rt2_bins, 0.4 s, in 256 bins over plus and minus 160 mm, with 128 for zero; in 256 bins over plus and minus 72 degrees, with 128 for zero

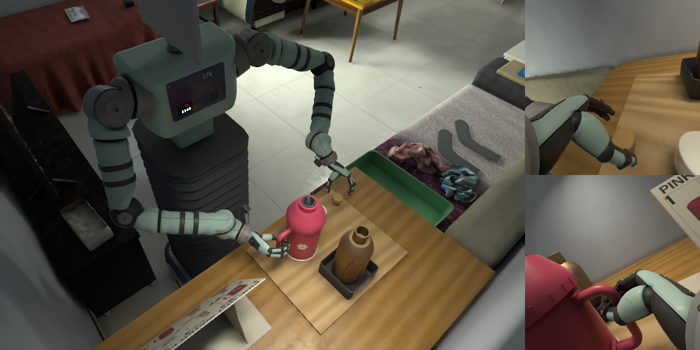R 462 24 932, 38 89 -26, 92 -40 0, 5, tips 12 30 104, 18 48 105, 3 48 105. L 398 347 879, 32 -32 -89, -71 -71 0, 66, tips 13 0 104, 18 -79 106, 3 -79 106. Base. Camera 860 -420 1924, -50 43 -75, 63 77 2

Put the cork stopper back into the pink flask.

0 128 128 128 128 128 128 238 128 128 128 128 128 128 128 128 128 129 127 119 128 128 128 66 128 125 128 128 130 127 128 131 127 128 128 128
